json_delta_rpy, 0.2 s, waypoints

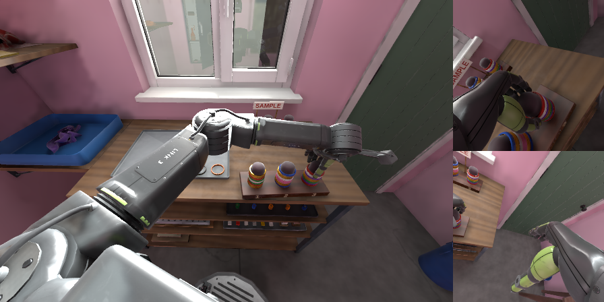R 450 -385 354, 0 0 -100, 100 0 0, 96, tips 15 -12 123, 21 106 124, 4 106 125, -13 107 122, -28 104 102. L 548 -130 98, -1 0 -100, -100 7 1, 54, tips 15 -11 124, 21 -80 126, 4 -80 125, -12 -73 121, -28 -90 109. Base. Head 23 43. Camera 99 29 511, 67 29 -68, 39 -92 0

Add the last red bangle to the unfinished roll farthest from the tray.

{"right": {"position": {"x": -0.1, "y": -0.1, "z": 0.0}}, "left": {"position": {"x": 0.7, "y": -0.1, "z": 8.7}, "grip": 0.64, "thumb": {"thumb_x": 0.0, "thumb_y": 5.0, "thumb_z": 0.0}, "index": {"index_x": 0.0, "index_y": -5.0, "index_z": 0.0}, "middle": {"middle_x": 0.0, "middle_y": -5.0, "middle_z": 0.0}, "ring": {"ring_x": 0.0, "ring_y": -6.0, "ring_z": 0.0}, "little": {"little_x": 0.0, "little_y": -5.0, "little_z": -2.0}}, "base": {"forward": 0.0, "left": 0.1, "turn_left": 0.0}}
